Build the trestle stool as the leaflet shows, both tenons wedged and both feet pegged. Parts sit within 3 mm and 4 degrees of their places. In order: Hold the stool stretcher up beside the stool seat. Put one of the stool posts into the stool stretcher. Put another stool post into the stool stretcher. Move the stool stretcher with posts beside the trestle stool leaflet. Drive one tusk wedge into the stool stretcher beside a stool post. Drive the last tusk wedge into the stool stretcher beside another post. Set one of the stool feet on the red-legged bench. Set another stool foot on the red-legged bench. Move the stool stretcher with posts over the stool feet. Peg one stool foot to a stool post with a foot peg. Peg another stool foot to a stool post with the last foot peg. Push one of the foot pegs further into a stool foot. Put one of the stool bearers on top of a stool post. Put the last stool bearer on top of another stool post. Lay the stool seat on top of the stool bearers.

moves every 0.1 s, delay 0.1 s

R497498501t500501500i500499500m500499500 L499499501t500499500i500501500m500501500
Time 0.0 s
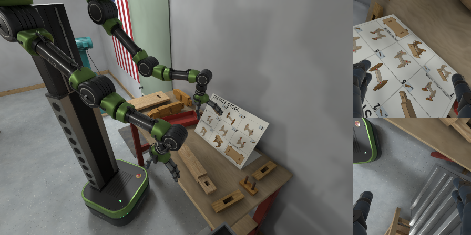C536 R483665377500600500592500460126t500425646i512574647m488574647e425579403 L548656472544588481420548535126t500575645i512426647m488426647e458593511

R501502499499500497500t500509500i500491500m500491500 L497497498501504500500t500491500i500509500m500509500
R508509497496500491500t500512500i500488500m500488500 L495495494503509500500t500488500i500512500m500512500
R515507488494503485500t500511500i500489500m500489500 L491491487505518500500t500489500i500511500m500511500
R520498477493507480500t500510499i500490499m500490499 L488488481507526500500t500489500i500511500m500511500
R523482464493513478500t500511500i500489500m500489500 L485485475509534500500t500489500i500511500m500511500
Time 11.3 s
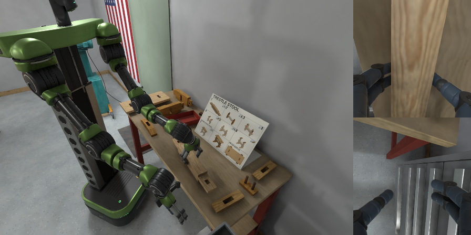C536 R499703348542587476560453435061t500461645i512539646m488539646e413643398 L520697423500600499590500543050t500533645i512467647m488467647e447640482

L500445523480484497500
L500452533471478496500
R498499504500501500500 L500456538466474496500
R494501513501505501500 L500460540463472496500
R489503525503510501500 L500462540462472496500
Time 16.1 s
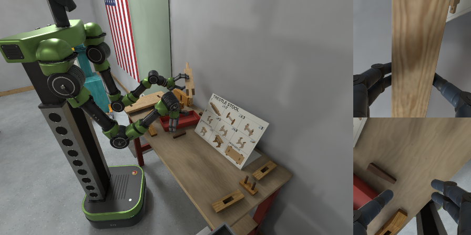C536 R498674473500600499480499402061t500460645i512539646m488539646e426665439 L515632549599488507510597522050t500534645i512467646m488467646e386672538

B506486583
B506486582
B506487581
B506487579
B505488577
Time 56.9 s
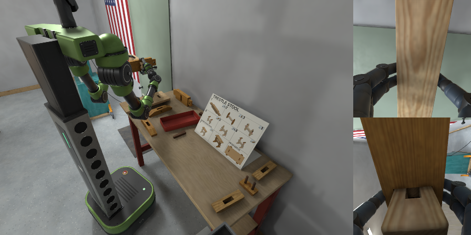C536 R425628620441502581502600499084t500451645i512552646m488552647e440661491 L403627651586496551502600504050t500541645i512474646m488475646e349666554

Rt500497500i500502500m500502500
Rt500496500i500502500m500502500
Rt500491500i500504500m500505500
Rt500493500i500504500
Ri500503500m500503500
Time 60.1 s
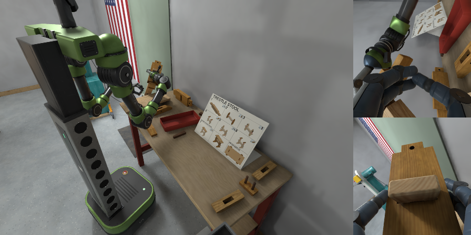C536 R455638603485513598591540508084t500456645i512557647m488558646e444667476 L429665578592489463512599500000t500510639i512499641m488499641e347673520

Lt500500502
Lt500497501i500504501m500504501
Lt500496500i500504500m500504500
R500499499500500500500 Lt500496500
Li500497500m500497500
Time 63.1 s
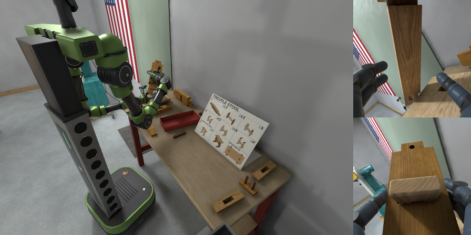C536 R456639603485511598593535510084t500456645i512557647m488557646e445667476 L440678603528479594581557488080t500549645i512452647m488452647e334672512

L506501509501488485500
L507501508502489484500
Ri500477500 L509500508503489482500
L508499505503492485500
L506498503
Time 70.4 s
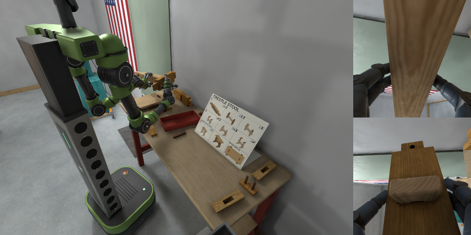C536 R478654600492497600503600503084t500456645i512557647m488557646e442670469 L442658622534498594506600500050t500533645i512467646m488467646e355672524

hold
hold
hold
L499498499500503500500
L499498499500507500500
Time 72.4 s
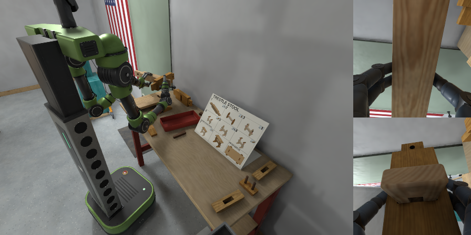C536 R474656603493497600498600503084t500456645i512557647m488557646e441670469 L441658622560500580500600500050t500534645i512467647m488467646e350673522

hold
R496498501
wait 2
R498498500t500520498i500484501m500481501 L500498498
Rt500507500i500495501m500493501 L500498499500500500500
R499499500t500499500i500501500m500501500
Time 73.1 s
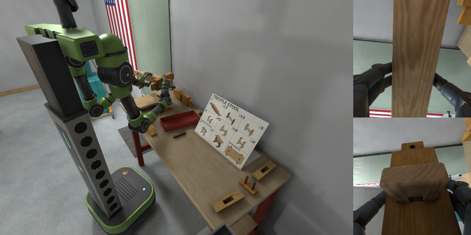C536 R474656603493497600498600503084t500456645i512557647m488557646e441670469 L441658622561500580500600500050t500534645i512467647m488467646e350673522

R499500500t500498500i500502500m500502500
R499502499t500496500i500502500m500503500
R500504498t500495500i500503500m500503500
R500505496t500481500i500511500m500510500
R501505492t500480500i500512500m500511500
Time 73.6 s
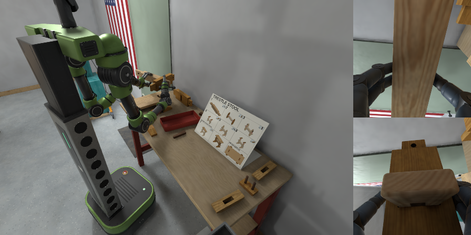C536 R473657603493497600499600503094t500451645i512562646m488562646e441669470 L442658622560500580499600500050t500534645i512468646m488467646e350673522

R501504482i500509500m500506501
R502503472i500501500m500499501
R503502462t500498500i500495500m500495501
R504501457i500493500m500495500 L499497498
R504500458500500500500m500497500
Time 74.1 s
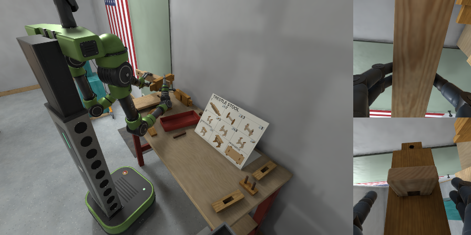C536 R474659595493497600499600503119t500433645i512569647m488568647e439671464 L441658622560500580499600500050t500534645i512468646m488467646e350673522

R503500463
R502500475
hold
hold
hold
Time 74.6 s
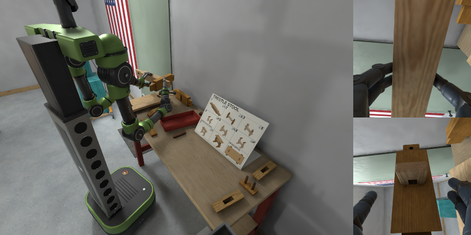C536 R475659584493498600499600502116t500433646i512566647m488566647e435672454 L441658622560500580499600501050t500534645i512468646m488467646e350673522

hold
R503498480500502497500t500504500i500496500m500496500
R508497464501504493500t500512500i500488500m500488500
R515495458501507485500i500488500
R519492464502511478500t500511500i500488500m500489500
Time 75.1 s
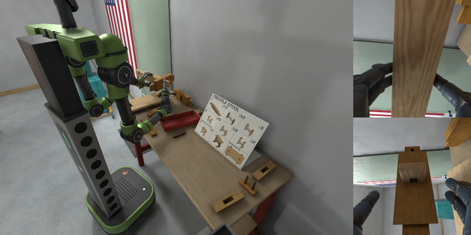C536 R477659576496498600505600502098t500442646i512557647m488557647e431673449 L441658622560500580499600501050t500534645i512468646m488467646e350673522

R523490474502514472500t500511500i500488500m500488500
R524489480502516468500t500512500i500488500m500488500
R525488484502516465500t500511500i500488500m500488500 L499498498499501498500
R524486486502516463500t500503500i500497500m500498500 L499498497499502498500
R523485487501516462500t500513498i500490499m500490499 L498498495500503498500
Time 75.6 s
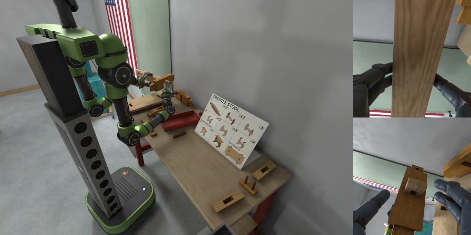C536 R486655568513495599542591499069t500456646i512542647m488543647e430673446 L441658622561500579499600500050t500534645i512468646m488467646e350673522

R521485489501515461500t500502500i500498500m500498500 L498498493500505499500
R520484490501515459500t500514498i500489499m500489499 L498498492500506499500
R519485491501514458500t500498500i500501500m500501500 L498498492499507499500
R518485492501513456500t500498500m500501500 L498498491499507499500
R516486493500512455500t500494501 L497498490499508499500
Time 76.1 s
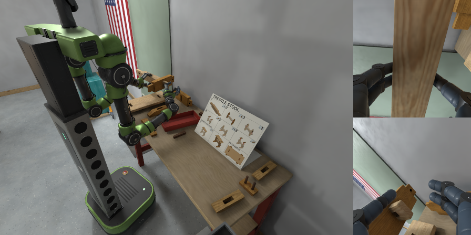C536 R495649563529482594585550484057t500463645i512536646m488537646e431673448 L441658619567501574498600501050t500534645i512468646m488467646e348673520

R514486495499511454500 L497498489499509499500
R513487497499509454500 L497498488499511498500
R511490499498508453500 L497498486499512498500
R510492501497506452500 L496498485499513498500
R509495503496504451500 L496499484500514499500
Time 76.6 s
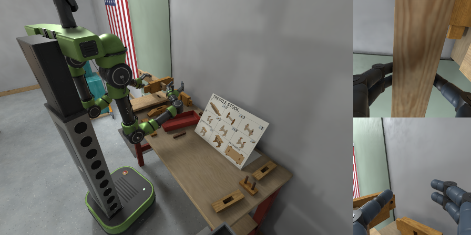C536 R500645562526469591596497472062t500460645i512538646m488539646e435673451 L440658615576501565498600501050t500534645i512468646m488467646e346673518

R509497505494502450500 L496500483500516499500
R509500506493501450500 L496501482499517500500
R509502507492499450500 L496501481499518500500
R509504508491497451500 L496502479499519500500
R510506508490495451500 L496503478500521499500
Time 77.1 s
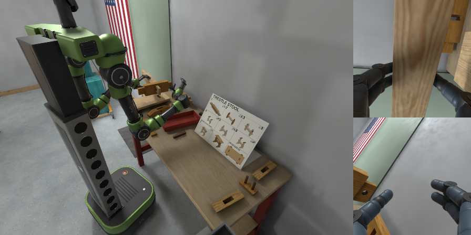C536 R503644565505467594571435474062t500460645i512538646m488539646e444671457 L439659608588502547497600501050t500534645i512468646m488467646e344673516

R510508508489493451500 L496504477500522500500
R511509508488492451500 L496506476499523500500
R511510508487490452500 L496507475499524500500
R511510508486489452500 L496509475499525500500
R510510508485487453500 L496510474499525500500
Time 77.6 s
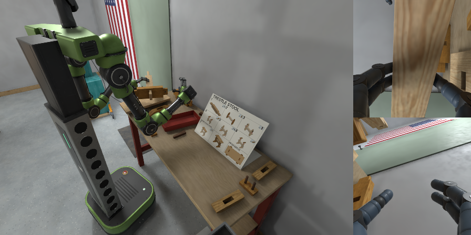C536 R507648568479489597516402492062t500460645i512538646m488539646e455668464 L438662599598503518497600503050t500534645i512468646m488468646e345673516

R509510508484485454500 L496512474499526501500
R506510508483483456500 L497514473499526501500
R503510509483482457500 L497515474499525501500
R501510510483480459500 L497515475499524501500
R497510512482478460500 L497515476499523501500
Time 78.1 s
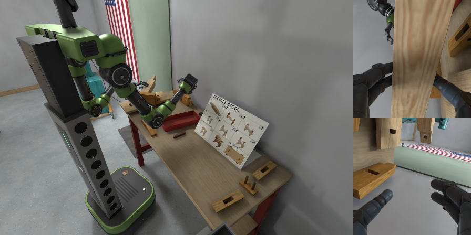C536 R510654572464529588456411512062t500460645i512538646m488539646e463663474 L436668588599504484497600505050t500534645i512468646m488468646e347673520

R494511514482477462500 L498514477499522501500
R491512516482476463500 L499514479499520501500
R489514519482475465500 L499511482499517501500
R487515521482475466500 L499509486499514501500
R486517524482475467500 L499505490
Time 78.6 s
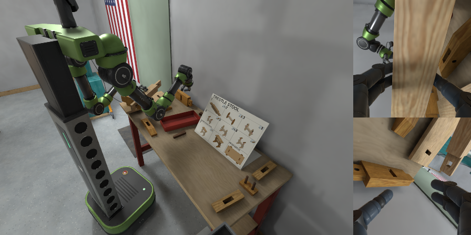C536 R508660578464568563416447509062t500460645i512538646m488539646e465657486 L436674579590505458497600507050t500534645i512468646m488468646e349673525

R485517527482475468500 L500503493498505501500
R486518531483475468500 L500500496
R487518534484476469500
R489518538485477470500
R491517541486478470500 L499498499498500501500
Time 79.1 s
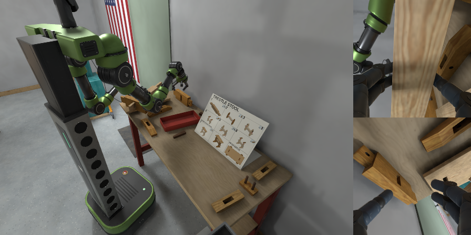C536 R503669591484594530402489482062t500460645i512538646m488539646e458651501 L435676577588506452497600507050t500534645i512468646m488468646e350672526

R493515544488479470500
R495514546490479471500
R496512549493479472500
R498510548495481474500
R499506535498486481500
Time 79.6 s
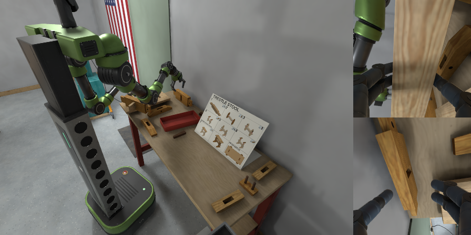C536 R503675609515598514413520455062t500460645i512538646m488539646e452643512 L435676577588506452497600506050t500534645i512468646m488468646e350672526

R499502520
hold
hold
hold
R500500498500500500500
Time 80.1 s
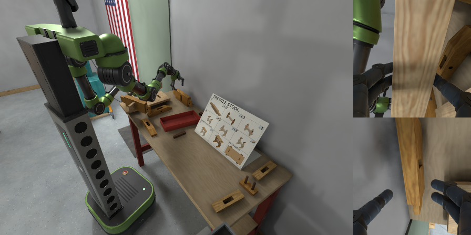C536 R503676614524596515419528449062t500460645i512538646m488539646e451641515 L435676577588506452497600506050t500534645i512468646m488468646e350672526

hold
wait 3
L500498498
L501498497
hold
hold
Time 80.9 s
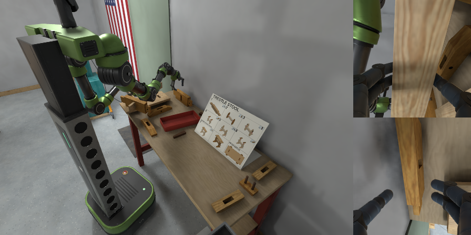C536 R503676614524596515419528449062t500460645i512538646m488539646e451641515 L435676577588506452497600506050t500534645i512468646m488468646e350672526

hold
hold
R502507499t500505500i500495500m500495500
R504516500
R505524501t500505500m500495500
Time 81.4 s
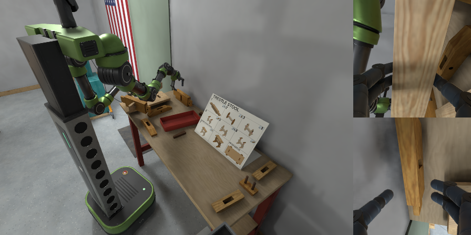C536 R504678614524596514419528449056t500463646i512536646m488536646e451641515 L435676577588506452497600506050t500534645i512468646m488468646e350672526

R506527502501500500500m500498500
R506526502t500512498i500492499m500491499
R506524502t500504499i500497500m500497500
R505521502t500511498i500491499m500491499
R504518501t500495501i500502501m500503501
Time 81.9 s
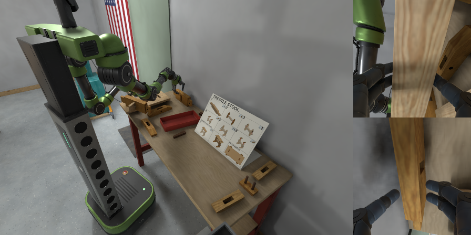C536 R506688616524596515419528449042t500471644i512530646m488530646e452640515 L435676577588506452497600506050t500534645i512468646m488468646e350672526

R503512500t500495501i500503501
Rt500493502
hold
Rt500499500
hold
hold
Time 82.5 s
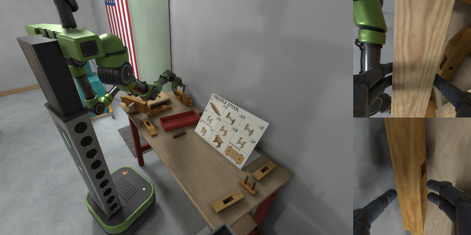C536 R507692616524596515419528449049t500466646i512532647m488532647e453639516 L435676577588506452497600506050t500534645i512468646m488468646e350672526

Rt500505500i500495500m500494500
hold
Rt500505500i500495500
Rt500505500i500495500m500494500
Rt500505500i500495500m500494500
Rt500505500i500495500m500494500
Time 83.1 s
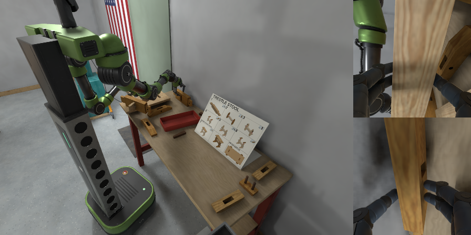C536 R507692616524596515419528449036t500472646i512526647m488525647e453639516 L435676577588506452497600506050t500534645i512468646m488468646e350672526

Rt500501500i500495500m500499500
Rt500506498i500496499m500494498
Rt500517494i500488496m500486495
Rt500527488i500480492m500478491
Rt500528487i500478492m500477491
hold
Rt500526489i500478492m500476492
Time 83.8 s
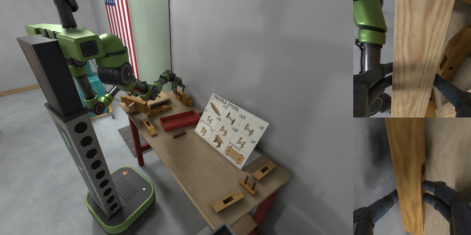C536 R507692616523596515419528449030t500477644i512523646m488523646e453639516 L435676577588506452497600506050t500534645i512468646m488468646e350672526

Rm500476491
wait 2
R497497497500500500500
R494497495499499501500
R491497492499499502500
R489497490498499503500
R489499490
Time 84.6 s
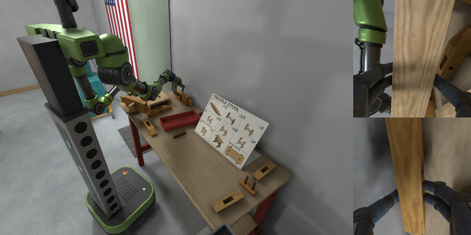C536 R506692616522596514419527448029t500477644i512523646m488523647e452640515 L436676577588506452497600506050t500534645i512468646m488468646e350672526

R490500492498500502500
hold
hold
R498500497500500501500
hold
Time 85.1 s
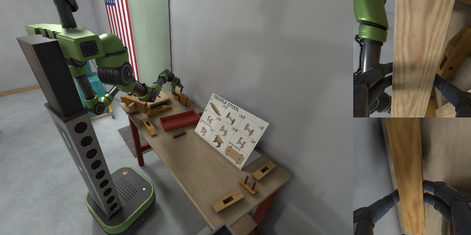C536 R502692613520597513418524447029t500478644i512523646m488523647e451642514 L435676577588506452497600506050t500534645i512468646m488468646e350672526

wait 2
Rt500519494i500482494m500481494
Rt500506498i500494498m500493498
Rt500499500i500501500m500501500
Rt500498500i500502500m500502500
Rt500498500i500504500m500504500
Rt500497500i500505500m500504500
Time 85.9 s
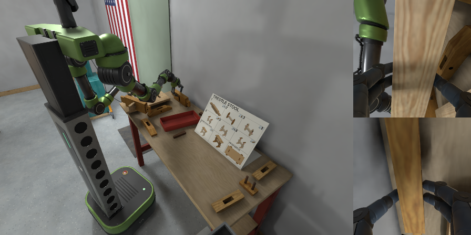C536 R502692613519597513418523447034t500474644i512525647m488525647e451642514 L435676577588506452497600506050t500534645i512468646m488468646e350672526

Rt500491501i500508500m500508500
Rt500490501
Rt500490501
Rt500493501m500502500
Rt500498501
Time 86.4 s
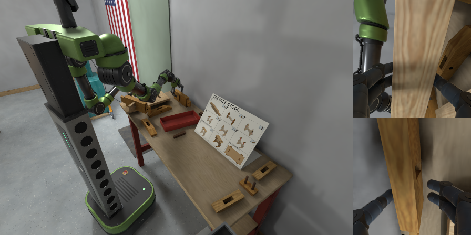C536 R502692613519597513418523447052t500463645i512533647m488533647e451642514 L435676577588506452497600506050t500534645i512468646m488468646e350672526

Rt500503500
hold
hold
Rt500502500
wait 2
R502498498498500503500
R504497498496500505500
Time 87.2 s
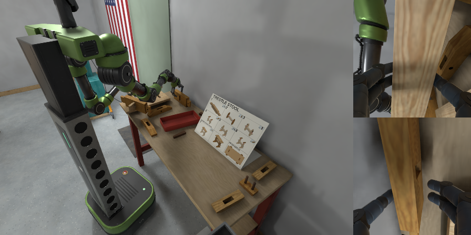C536 R502692613519597513418523447051t500465646i512533647m488533647e451642514 L435676577588506452497600506050t500534645i512468646m488468646e350672526

R506496497495500507500
R507495497494500508500
R507495496494500509500
R507494496494500509500
R507495496494500509500
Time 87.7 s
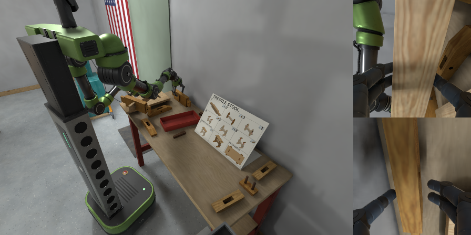C536 R504691612509599506416511446050t500466646i512533647m488533647e456635518 L435676577588506452497600506050t500534645i512468646m488468646e350672526

R506495496495500508500
R504496497496500506500
R502497498
hold
hold
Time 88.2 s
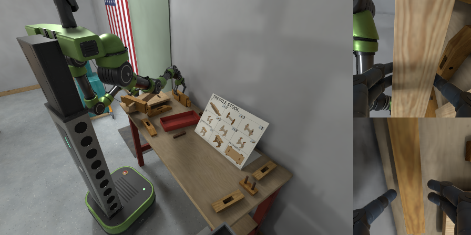C536 R506690612501600500416501446050t500466646i512533647m488533647e459630521 L436676577588506452497600506050t500534645i512468646m488468646e350672526

R500498498
Lt500470491i500522493m500522495
Rt500504500i500496500m500495500
Rt500505500i500495500
Rt500505500m500495500
Rt500505500i500495500m500494500
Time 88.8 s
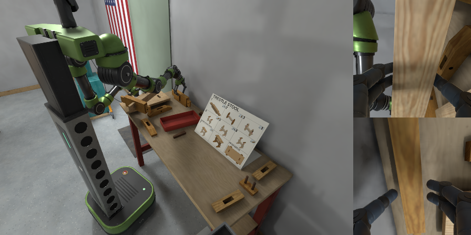C536 R506690612500600500416500446043t500469646i512530647m488529647e459629521 L435676577588506452497600506050t500535645i512469646m488468646e350672526

Rt500505500i500495500m500495500
Rt500505500i500495500m500494500
Rt500505500i500495500m500494500
Rt500505500i500495500m500494500
Rt500500499i500495500m500500499
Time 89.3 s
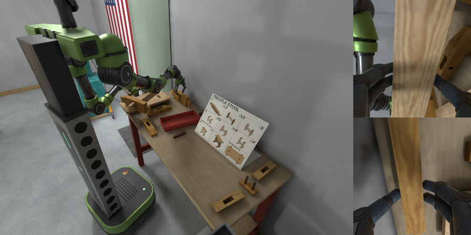C536 R506690612500600500416500446032t500475646i512524647m488523647e459629521 L435676577588506452497600506050t500535645i512469646m488468646e350672526

Rt500511496i500493498m500491497
Rt500521492i500485495m500483494
Rt500530486i500479491m500476491
Rt500528487
hold
Rt500527488i500478492
hold
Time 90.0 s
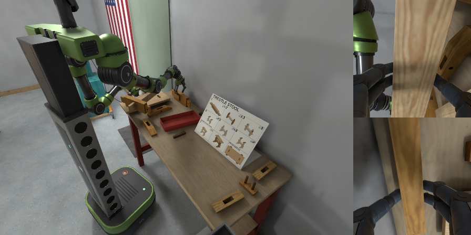C536 R506690612500600500416500446028t500478644i512522646m488522646e459629521 L435676577588506452497600506050t500535645i512469646m488468646e350672526

hold
hold
hold
R499497498
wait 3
R500487498 L499491499499500501500
R499476498 L499485499
R498461499501499500500 L499487499499501501500
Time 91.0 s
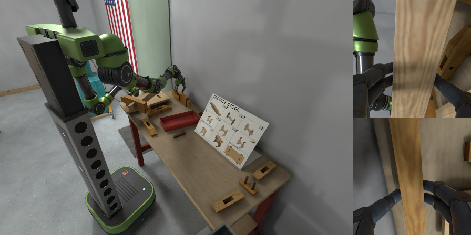C536 R506688612500600500416500446028t500478644i512523646m488522646e459630521 L435674577588506452496600507050t500535645i512469646m488468646e350672526

R494448501501498500500 L498494498
R481440509501494500500 L499503498499501501500
R467437518502490500500 L499508498499501501500
R454438526502487500500 L499508498
R447439530502487500500
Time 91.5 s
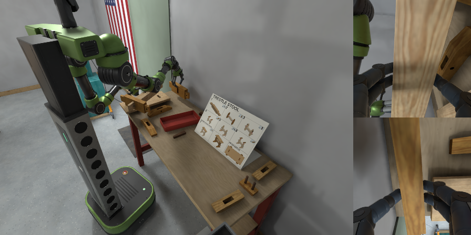C536 R500669616500600502420501440028t500478644i512522646m488522646e457628522 L435675577587507451496600507050t500535645i512469646m488468646e350672527

R443441534502487501500
R442445537502487501500
R444457541503485501500
R447474542504482501500
R463506530504482501500
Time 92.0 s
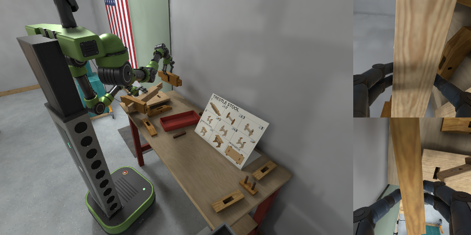C536 R478649632499600505433503426028t500478644i512522646m488522646e450615532 L435676577587507451496600507050t500535645i512469646m488468646e350672527

R480533513504484501500
R489540492503488500500t500526489i500477491
R490531478
R487517470
R486507470
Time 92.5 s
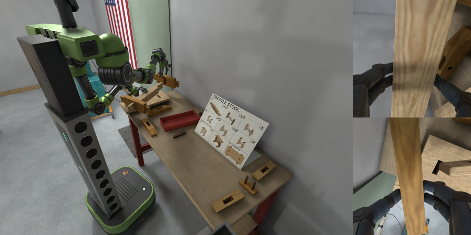C536 R469659633497600508447506415028t500478644i512522646m488522646e446621530 L435676577587507451496600507050t500535645i512469646m488468646e350672527

R489502478
R493500487
L500498499
hold
hold
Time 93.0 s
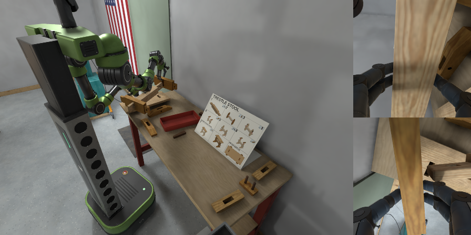C536 R466661629498600508447506415028t500478644i512522646m488522646e444628526 L435676577587507451496600507050t500535645i512469646m488468646e350672527

hold
R497499492499500500500
R494501487498500499500
R493502485
R494501487
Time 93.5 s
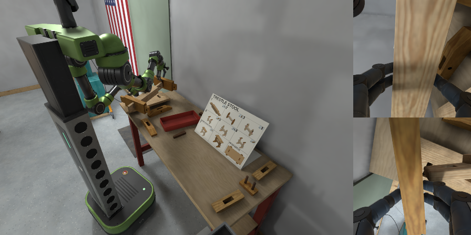C536 R465661627498600507447505415028t500478644i512522646m488522646e443629525 L435676577587507451496600507050t500535645i512469646m488468646e350672527

R495499489
R495499490
R495499489
R495498490
hold
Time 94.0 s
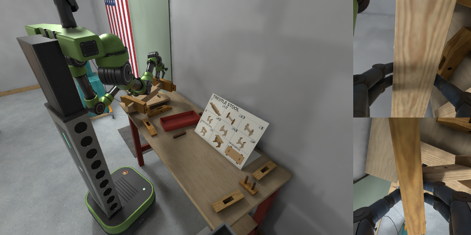C536 R463662623498600507447505415028t500478644i512522646m488522647e442633523 L435676577587507451496600507050t500535645i512469646m488468646e350672527

R497499494
hold
hold
hold
R494499489499500501500
R489500481498500501500
